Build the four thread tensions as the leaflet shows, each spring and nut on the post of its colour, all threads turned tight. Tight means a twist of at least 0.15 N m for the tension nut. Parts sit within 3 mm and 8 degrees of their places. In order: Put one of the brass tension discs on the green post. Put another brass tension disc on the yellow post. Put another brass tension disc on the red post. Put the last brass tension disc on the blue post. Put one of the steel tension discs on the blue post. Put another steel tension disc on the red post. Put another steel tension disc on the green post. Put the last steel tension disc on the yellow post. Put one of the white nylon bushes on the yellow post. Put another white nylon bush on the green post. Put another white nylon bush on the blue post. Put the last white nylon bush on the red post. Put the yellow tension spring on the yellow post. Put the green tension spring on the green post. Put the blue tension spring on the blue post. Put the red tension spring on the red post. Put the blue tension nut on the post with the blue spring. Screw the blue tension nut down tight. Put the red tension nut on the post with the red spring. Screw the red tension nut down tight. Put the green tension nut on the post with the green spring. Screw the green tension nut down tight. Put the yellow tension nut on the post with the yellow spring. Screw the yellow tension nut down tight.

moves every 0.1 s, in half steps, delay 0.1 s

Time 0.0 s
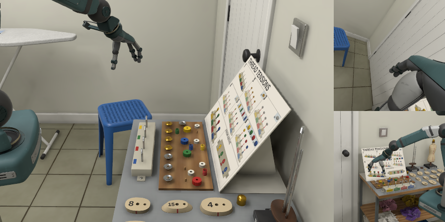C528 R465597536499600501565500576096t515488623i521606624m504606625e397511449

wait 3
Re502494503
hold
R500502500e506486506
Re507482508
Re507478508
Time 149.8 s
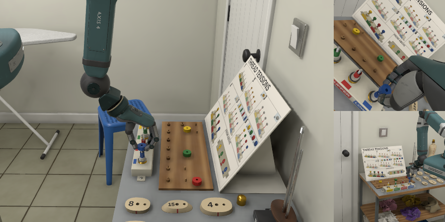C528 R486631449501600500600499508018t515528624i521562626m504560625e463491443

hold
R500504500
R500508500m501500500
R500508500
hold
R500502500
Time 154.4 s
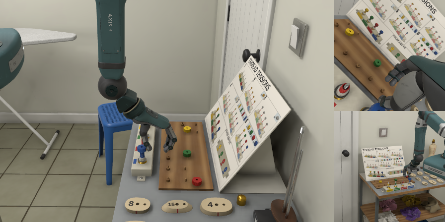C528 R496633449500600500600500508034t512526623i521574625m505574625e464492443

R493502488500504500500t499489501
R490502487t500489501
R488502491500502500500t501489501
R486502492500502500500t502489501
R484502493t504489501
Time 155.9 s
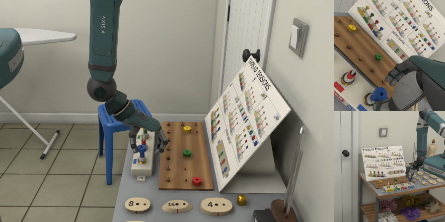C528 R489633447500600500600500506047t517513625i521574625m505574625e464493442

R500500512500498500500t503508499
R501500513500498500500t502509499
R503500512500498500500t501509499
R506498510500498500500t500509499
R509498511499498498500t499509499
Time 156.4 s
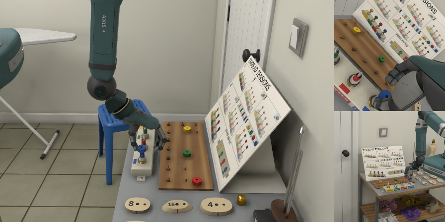C528 R489634450499600500600501509043t519516625i521574625m505574625e464493444

R510498510501498497500t499510499
R512500509t498510499
R513500506500498500500t497510499
R514498504t496509499
R515498503t494508499
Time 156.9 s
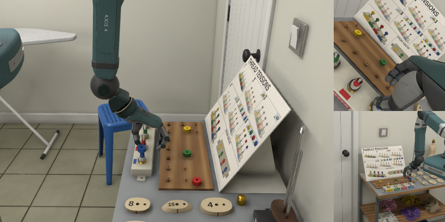C528 R491634452500600500599500511039t520520625i521574625m505574625e464493445

R516500500t493507499
R512500497t493503499
R510500494500500500500t492502499
R509500492500502500500t491498499
R507500492t492495500
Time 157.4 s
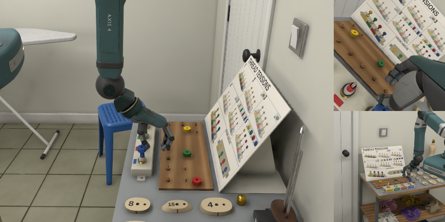C528 R495633451500600500600500510031t517528623i521574625m505574625e464493445

R504500491500502500500t494493500
R501500490500502500500t495491501
R498502489500502500500t497490501
R496502489500502500500t498490501
R494502490500504500500t500489501
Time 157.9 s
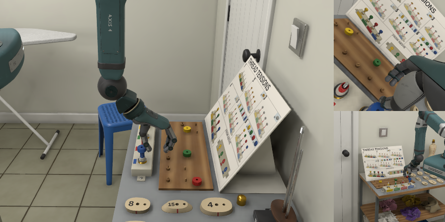C528 R496633449500600500600500507034t511525623i521574625m505574625e464492443

R491502489t501489501
R490502490500502500500t502488502
R488502491500502500500t503488502
R486502492t504488502
R483504494500502500500t505489501
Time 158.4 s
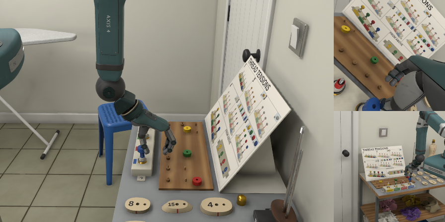C528 R495633446500600500600500505038t510521624i521574625m505574625e464492441

R481504495t507490501
R482502497t508491500
R486502499t509494500
Rt510498500
R496500498t509502500
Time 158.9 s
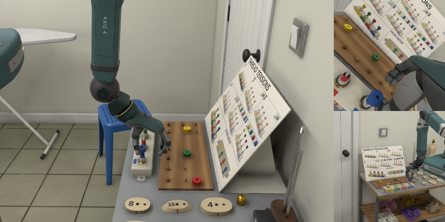C528 R492634446500600500600500505049t513510624i521574625m505574625e464493441

Rt508505500
Rt507507500
Rt506508500
R498500501t506509500
R496500505500500500500t506511500
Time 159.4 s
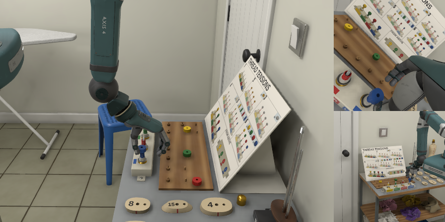C528 R491634445500600500600500505048t515512625i521574625m505574625e464493441

R492500507t506511499
R493498508500498500500t506511499
R496500509t507511499
R499500510500498500500t506511499
R500498512500498500500t506512499
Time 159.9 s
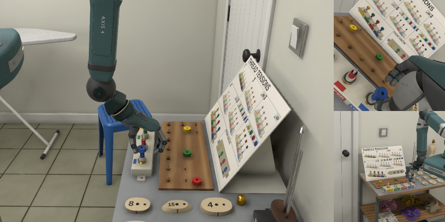C528 R489634447500600500600500507044t515516625i521574625m505574625e464493442

R503498512502498499500
R505500513502498499500t504512498
R509500511t502512498
R510498510499496498500
R512498512t498510498
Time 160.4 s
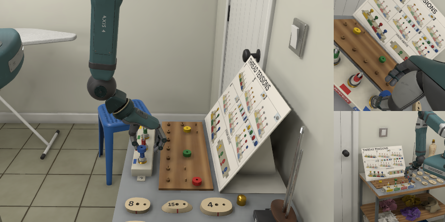C528 R489634450500600500600500509040t521519624i521574625m505574625e464493444

R512498509t496509499
R511500507500500500500t494507499
R512500505t493505499
R513500502t492503499
R514500501t492501500
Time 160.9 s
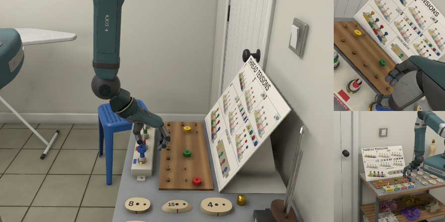C528 R492634452500600500599500510033t520526623i521574625m505574625e464493445

R511500498t492499500
R510500497t491497500
R509500495500502500500t491495500
R507500492t492493501
R504500491500502500500t493491501
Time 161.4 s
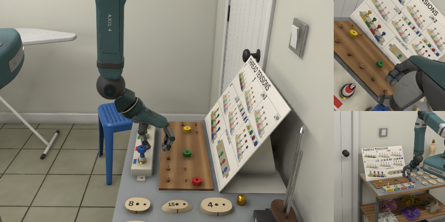C528 R495633451500600500600500509032t515527623i521574625m505574625e464493445

R501502490500502500500t495490501
R498502489500502500500t496489501
R496502489500502500500t497489501
R493502488500502500500t499488501
R491502489500502500500t500488500
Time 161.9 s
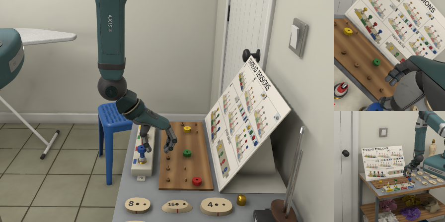C528 R496633448500600500600500507035t511524624i521574625m505574625e464493443

R490502490500502500500t501487500
R487502489500502500500t503487500
R485504490t504488501
R484504493501502502500t506489501
R484502496t507491501
